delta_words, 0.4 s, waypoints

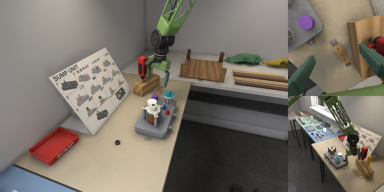R 65 441 855, -9 99 7, -79 -12 60, 104. Camera 546, -1 53 85, 100 2 0

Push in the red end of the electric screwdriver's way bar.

R left 9 down 8 away 6 cw 1
